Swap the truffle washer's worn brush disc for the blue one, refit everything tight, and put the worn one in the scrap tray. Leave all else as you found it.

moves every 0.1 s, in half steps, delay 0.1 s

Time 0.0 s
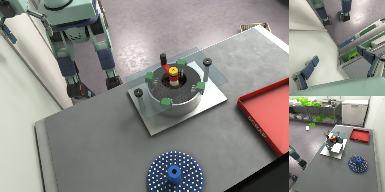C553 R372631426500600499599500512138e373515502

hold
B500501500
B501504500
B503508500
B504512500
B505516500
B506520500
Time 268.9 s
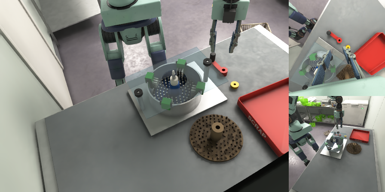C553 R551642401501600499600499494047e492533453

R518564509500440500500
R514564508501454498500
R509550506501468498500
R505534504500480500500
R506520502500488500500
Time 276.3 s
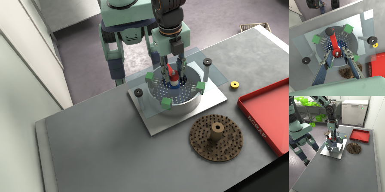C553 R506648380501600500593499537047e472530445

hold
hold
R500480500
R502460501
R510442502500494500500
R521438502500486500500
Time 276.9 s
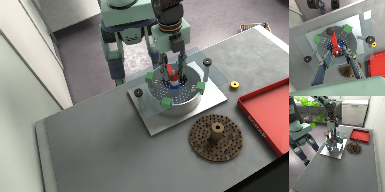C553 R506642380501600500593499537047e471528448

R540454503500476500500
R561478505500462500497
R583504507502446501500
R601520510500436500500
R612528510498430499500
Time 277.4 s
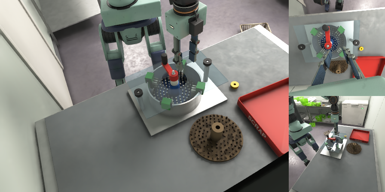C553 R522635381501600500574499567044e476531446

R614530511498428499500
R610532511500430500500
R597534510500436500500
R577536507499450497500
R554540504499466497500
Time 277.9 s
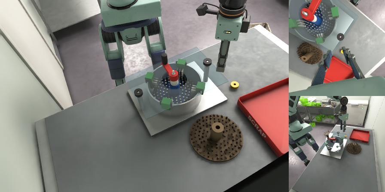C553 R550644384500600500519500598044e489543437

R537558504499476497500
R531580504498480499500
R527582502500484500500
R521568502500488500500
R514550501499490497500
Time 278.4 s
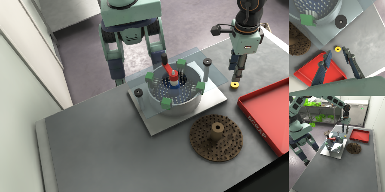C553 R560662385500600501499499600044e497554431

R511532500499492497500
R506520502
R504512501
R502506501
hold
